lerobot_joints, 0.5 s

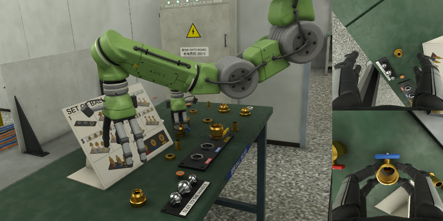R joints -4 13 27 49 146 107 22, 556 -166 42, -1 0 -100, -61 79 0, 31, tips 19 -23 146, 18 24 146, -18 22 145, -18 -22 146. L joints 35 -15 67 61 118 151 -128, 414 433 214, 0 0 -100, 86 -51 0, 126, tips 18 74 147, 18 -74 147, -18 -74 147, -18 74 147. Torso joints 845. Base. Camera -46 1013 532, 47 -83 -29, -88 -47 -8
{"right_j1.pos": -3.9, "right_j2.pos": 12.8, "right_j3.pos": 26.6, "right_j4.pos": 48.8, "right_j5.pos": 145.8, "right_j6.pos": 107.2, "right_j7.pos": 22.0, "right_grip.pos": 25, "right_thumb_x.pos": 18.8, "right_thumb_y.pos": -23.4, "right_thumb_z.pos": 146.1, "right_index_x.pos": 18.4, "right_index_y.pos": 23.8, "right_index_z.pos": 145.9, "right_middle_x.pos": -18.4, "right_middle_y.pos": 22.1, "right_middle_z.pos": 145.4, "right_ring_x.pos": -18.4, "right_ring_y.pos": -21.9, "right_ring_z.pos": 145.8, "left_j1.pos": 35.4, "left_j2.pos": -14.8, "left_j3.pos": 67.4, "left_j4.pos": 61.4, "left_j5.pos": 117.5, "left_j6.pos": 151.0, "left_j7.pos": -128.4, "left_grip.pos": 100, "left_thumb_x.pos": 18.4, "left_thumb_y.pos": 74.0, "left_thumb_z.pos": 146.6, "left_index_x.pos": 18.4, "left_index_y.pos": -74.1, "left_index_z.pos": 146.5, "left_middle_x.pos": -18.4, "left_middle_y.pos": -74.1, "left_middle_z.pos": 146.5, "left_ring_x.pos": -18.4, "left_ring_y.pos": 74.1, "left_ring_z.pos": 146.5, "t1.pos": 845.2, "forward.pos": 0.0, "left.pos": 0.0, "turn_left.pos": 0.0}

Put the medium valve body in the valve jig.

{"right_j1.pos": -7.2, "right_j2.pos": -0.3, "right_j3.pos": 39.3, "right_j4.pos": 60.8, "right_j5.pos": 136.6, "right_j6.pos": 124.1, "right_j7.pos": 25.9, "right_grip.pos": 13, "right_thumb_x.pos": 18.9, "right_thumb_y.pos": -12.9, "right_thumb_z.pos": 142.1, "right_index_x.pos": 18.4, "right_index_y.pos": 7.8, "right_index_z.pos": 140.3, "right_middle_x.pos": -18.4, "right_middle_y.pos": 8.1, "right_middle_z.pos": 140.9, "right_ring_x.pos": -18.4, "right_ring_y.pos": -6.9, "right_ring_z.pos": 140.3, "left_j1.pos": 35.5, "left_j2.pos": -15.0, "left_j3.pos": 67.6, "left_j4.pos": 61.6, "left_j5.pos": 117.5, "left_j6.pos": 151.0, "left_j7.pos": -128.6, "left_grip.pos": 100, "left_thumb_x.pos": 18.4, "left_thumb_y.pos": 74.0, "left_thumb_z.pos": 146.6, "left_index_x.pos": 18.4, "left_index_y.pos": -74.1, "left_index_z.pos": 146.5, "left_middle_x.pos": -18.4, "left_middle_y.pos": -74.1, "left_middle_z.pos": 146.5, "left_ring_x.pos": -18.4, "left_ring_y.pos": 74.1, "left_ring_z.pos": 146.5, "t1.pos": 845.3, "forward.pos": 0.2, "left.pos": 0.0, "turn_left.pos": 0.0}
